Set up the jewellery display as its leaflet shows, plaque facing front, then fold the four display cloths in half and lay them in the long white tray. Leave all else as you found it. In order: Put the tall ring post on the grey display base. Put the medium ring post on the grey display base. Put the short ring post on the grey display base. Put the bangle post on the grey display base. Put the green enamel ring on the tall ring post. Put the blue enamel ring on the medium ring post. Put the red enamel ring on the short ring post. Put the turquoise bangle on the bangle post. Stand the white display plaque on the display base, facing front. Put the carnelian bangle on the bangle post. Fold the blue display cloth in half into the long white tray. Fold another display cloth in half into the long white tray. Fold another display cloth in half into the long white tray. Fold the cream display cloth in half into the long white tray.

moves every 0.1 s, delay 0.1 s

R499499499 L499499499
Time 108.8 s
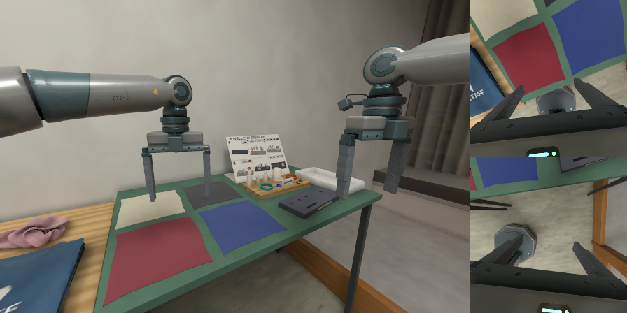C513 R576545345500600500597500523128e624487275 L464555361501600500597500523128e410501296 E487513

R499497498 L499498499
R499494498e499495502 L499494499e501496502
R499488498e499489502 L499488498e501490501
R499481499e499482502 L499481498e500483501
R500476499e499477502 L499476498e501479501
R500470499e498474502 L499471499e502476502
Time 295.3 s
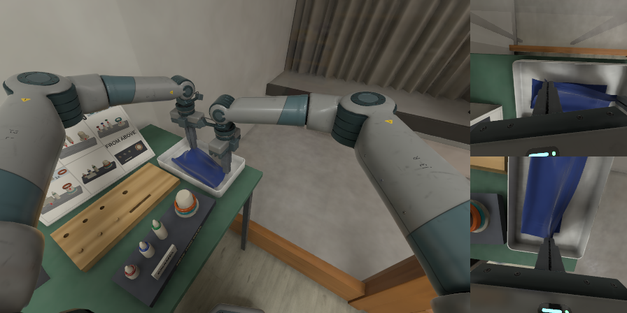C543 R492632368500600500552500586002e568551332 L453629402500600500594500465003e400543337 E507543

R496491493 L494489489
R496490493 L494489489
R496490493 L493488489
R496491493 L493488488
R496491493 L493489488
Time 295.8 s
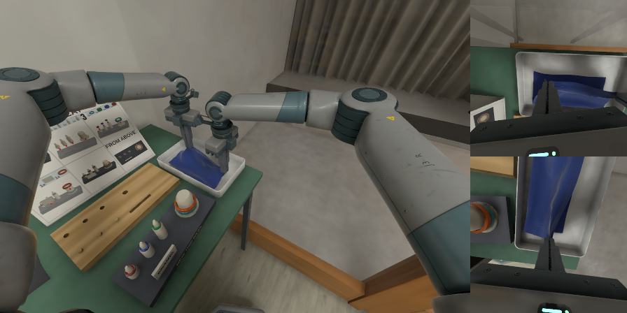C543 R490628365500600500552500586002e568548332 L450624397500600501594501465003e394540334 E507543

R496492492 L493490488
R495491492 L493490488
R495492492 L493490488499500500500
R495492492 L493491487
R495492492 L493491487
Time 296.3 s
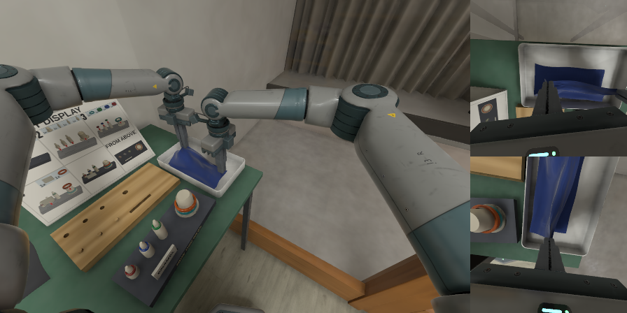C543 R487624362500600500552500586002e566547332 L447620392500600500594500465003e389537331 E507543

R495492491 L492492487
R495493491 L492491487
R495493491 L493492487
R495493491 L493492487
R495493491 L493493487
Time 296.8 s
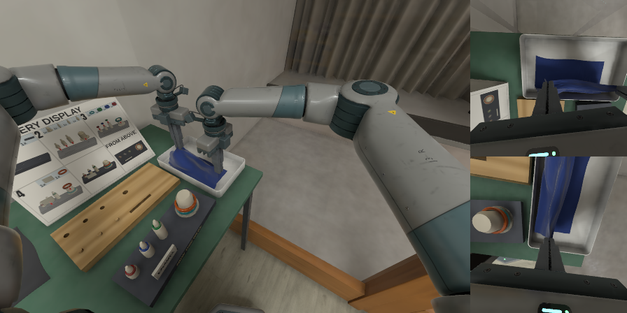C543 R485622359500600500552500586002e566545332 L443617388500600500594500465003e384536328 E507543

R495494491e494495500 L492492487
R494494491 L492492487
R494493491 L492492487
R495494492 L493493487
R497495493 L494494489
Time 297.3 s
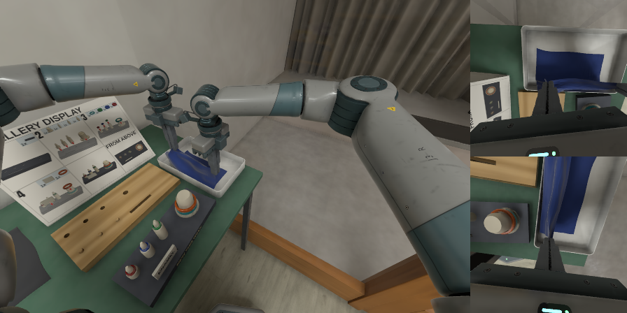C543 R482620356500600500551500586002e564543332 L440615383500600500594500465003e379535324 E507543

hold
R500498497 L499497496
hold
hold
hold
hold
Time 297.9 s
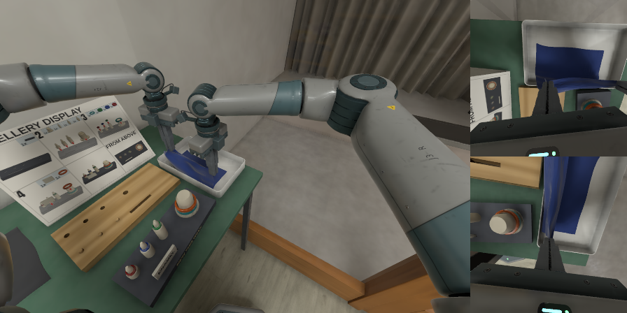C543 R481619354500600500552500586002e563543332 L438614380500600500594500465003e377535322 E507543

hold
R501501500 L501503500
R501504500 L502506501
R501506501 L503509503e505502504
R501507502 L503510504
R501507503 L504509506501500500500
R502507503 L505508506
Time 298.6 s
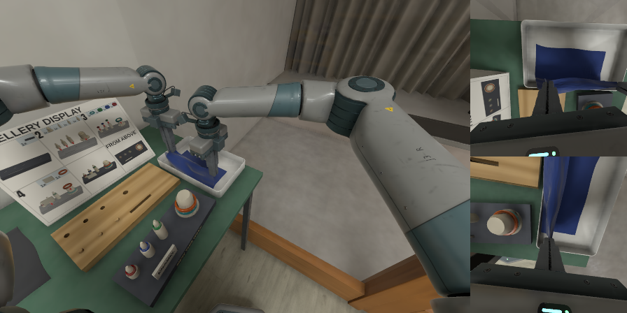C543 R481621355500600500552500586002e563544332 L438617382500600499594500465003e378535323 E507543

R503507503 L506507508
R503507504 L507507508
R504507504 L507507509
R503506505 L507507508
R504506504 L506507508
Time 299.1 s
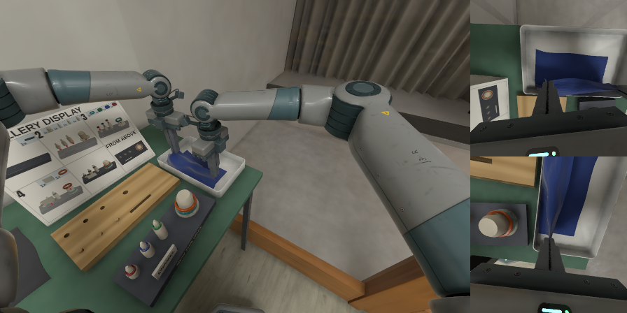C543 R482624357500600500552500586002e563546332 L441620385500600500594500465003e381537326 E507543

R503506504 L506506508
R504506504 L506506508
R503506504 L506507508
R504506504 L507508508
R504507504 L506508508
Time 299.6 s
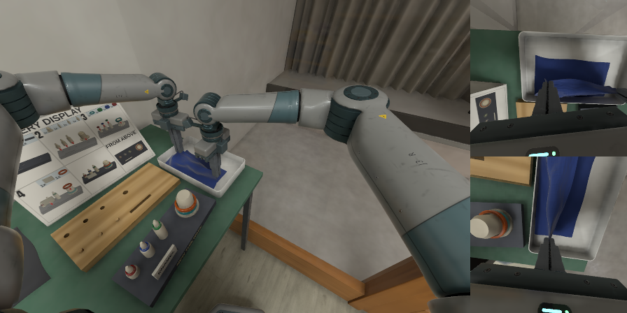C543 R483627359500600500551500586002e563548333 L443624389500600500594500465003e385539329 E507543

R504507504 L506507508
R503506504 L506507508
R503506504 L506507508
R503506504 L506508507
R504507504 L505508507
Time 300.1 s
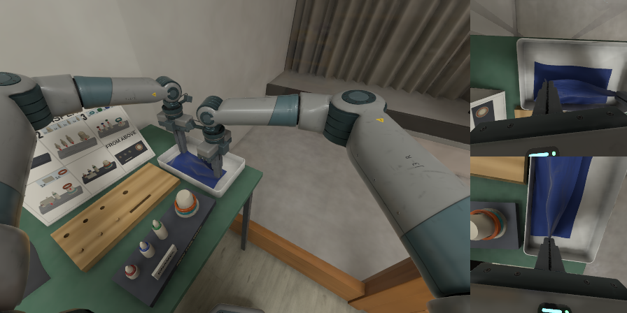C543 R484631362500600500551500586002e564551333 L445628393500600500594500465003e389542332 E507543

R504506504 L506508507
R504506504 L506508508
R503506503 L506508507
R503507503 L506508507
R503507503 L506508507
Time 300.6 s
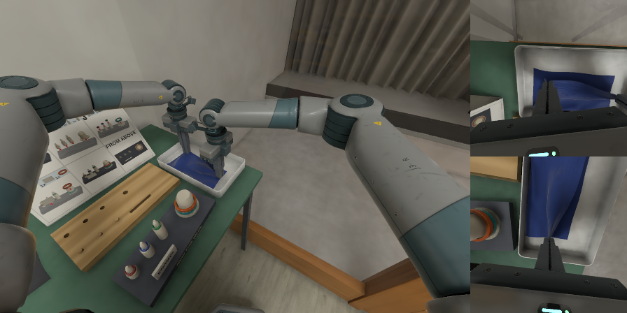C543 R486634364500600500551500586002e564553333 L447632397500600500594500465003e393544334 E507543

R503507504e499504500 L505509507
R504507504e499502500 L505509507
R504507504e499503500 L505509506
R503506503e499506500 L505509506e510507504
R503506503 L505508505e511506505
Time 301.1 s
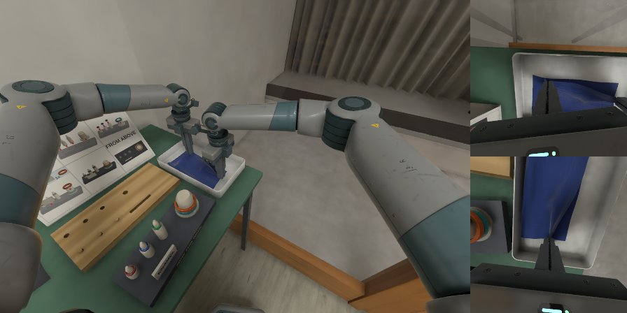C543 R487637366500600500551500586002e564554333 L449636400500600500594500465003e397547336 E507543

R503505502 L504507505
R502504501
hold
L501500499
hold
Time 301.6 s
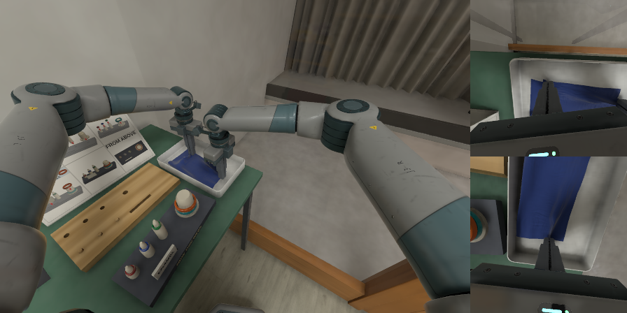C543 R487639367500600500552500586002e564556333 L450639402500600500594500465003e399549337 E507543

hold
hold
hold
hold
R502499501500500501510 L499499500500500500510
R503499502500500501520 L497499501500500500520
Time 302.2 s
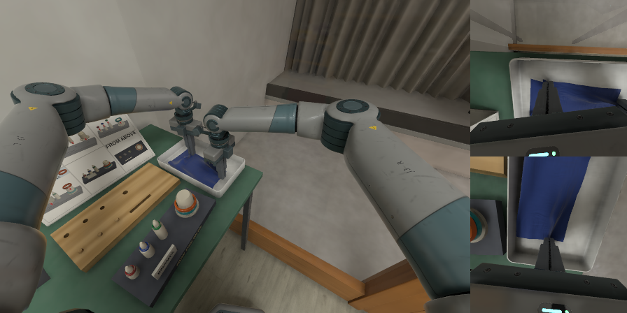C543 R487639367500600500552500586005e564556333 L451639402500600500594500465003e399549337 E507543

R504499504 L495499501
R504499504500500500510 L495498501500500500510
R504499504 L494498501
R504499504500500500510 L495498501500500500510
R504499504 L495499501
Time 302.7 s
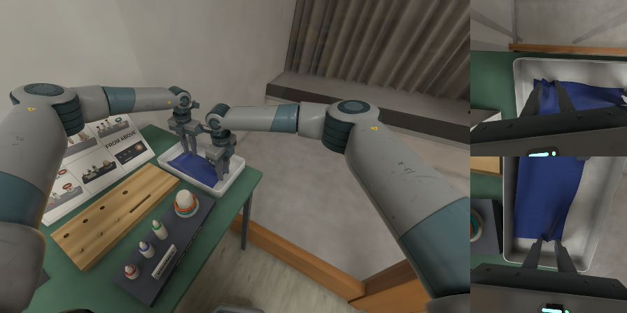C543 R489639369500600500552501586042e564556333 L448639403500600500594500465042e398549337 E507543

R504499504 L495499501
R503499503
hold
hold
hold
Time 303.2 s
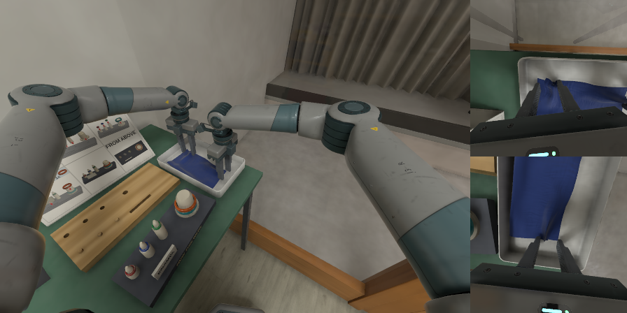C543 R490640371500600499551501586042e565556333 L446639404500600500594500465043e398549337 E507543

R501495499 L500494499
R502491500 L500490499
R502486500 L499486500
R502484500 L499484499
R502483500 L499483499
R502482499 L498482498
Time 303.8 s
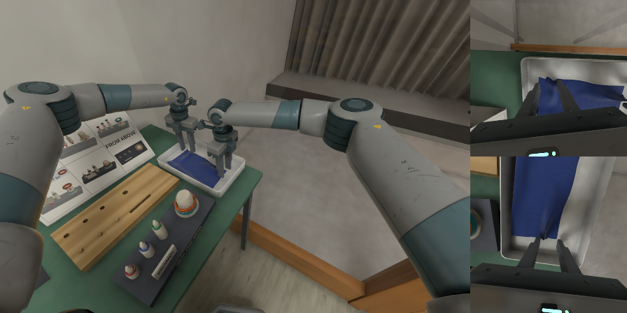C543 R490636371499600500552501586042e565554333 L446636404500600500594500465043e397547336 E507543

R501479497 L497478494
R500474493 L496473490
R499469490e501480499 L495468486
R500464488e501478499 L494464484
R500463487e502476498 L493463483
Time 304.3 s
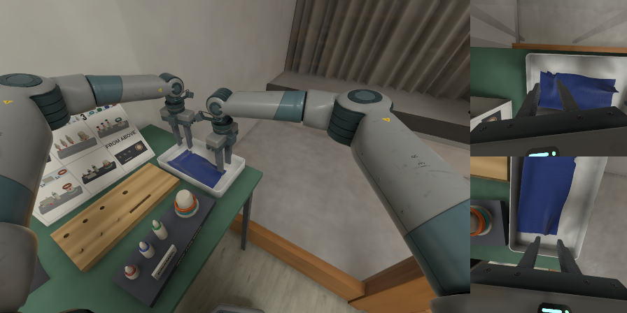C543 R490627370499600500552501586042e566549332 L444626401500600500594500465043e394542334 E507543

R500464488e502481498 L493464483
R500471490 L495471486
R500478493 L497479489
R500488495 L499489493
hold
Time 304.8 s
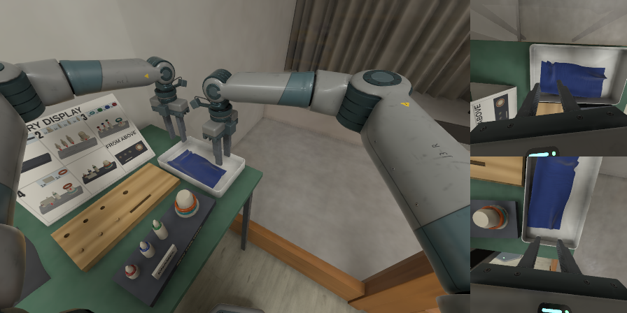C543 R489613366499600500551500586042e568540332 L442613396500600500594500465043e388535330 E507543

L500498498
hold
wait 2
R499504500 L503503501
R498510501501500500497 L506509503500500500496
R495521504 L511520507e516509511
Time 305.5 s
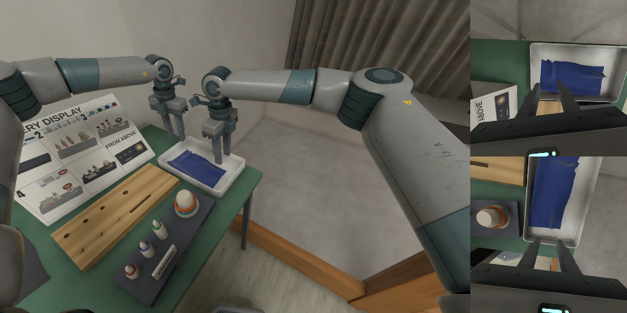C543 R489612366500600500552501586042e568540332 L441612395500600500594500465043e387535329 E507543

R493529506500500500497 L514528511
R491535507 L517533513
R490536507 L517534513501500500495
R490535507 L517533513
R491532506501500500500e483520501 L515531511
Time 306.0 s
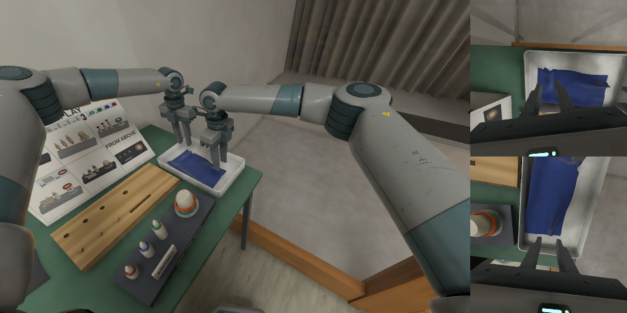C543 R486624368500600499551501586036e563548332 L447624400500600500594500465034e394540334 E507543

R493525503 L512525508
R497518502501500500497 L508518504
R499514499501500500497 L505513501
R499511497 L503510500
R499510496 L501510499
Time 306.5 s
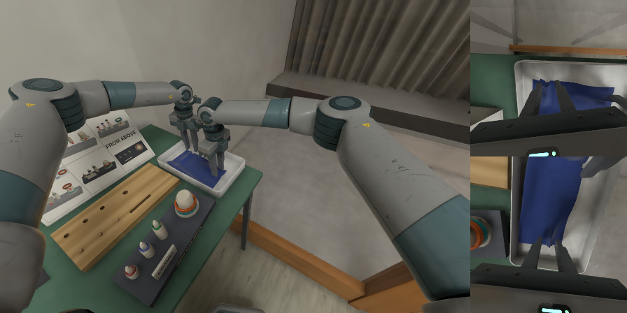C543 R483636370500600500551500586033e558554333 L451635404500600500594500465034e400547338 E507543

R498509495 L501510498
R498509494 L501510498
R498508494 L501509498
R499505496 L501506499
R500503497 L501504499
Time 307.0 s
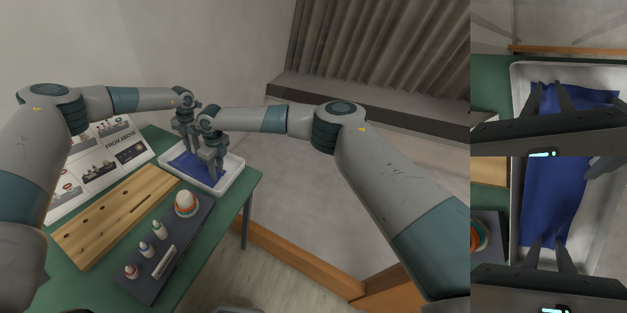C543 R482640368500600500551500586033e558557333 L452640403500600500594500465034e401550338 E507543

hold
hold
hold
R501502500500500500506 L500500499500500500504
R502502501500500500511 L499500500500500500508
